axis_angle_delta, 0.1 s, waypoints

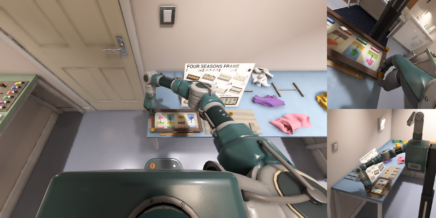R 466 66 831, 1 0 -100, -100 9 -1, 16, tips 10 32 123, 25 61 124, 5 64 124, -10 40 62, -21 39 56. Base. Head 0 62. Camera 120 -1 1495, 47 0 -88, 0 -100 0

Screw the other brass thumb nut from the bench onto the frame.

position: -0.4 0.0 0.0; rotation: 0.01 0.00 -1.00 38.1; gripper: 0.0; thumb: 0.9 2.1 -0.7; index: -0.3 -0.7 -0.2; middle: 0.0 -1.0 -0.4; ring: 0.0 0.0 -0.4; little: 0.0 0.0 -0.3
base: 0.0 0.0 0.0
head: -0.4 -0.1
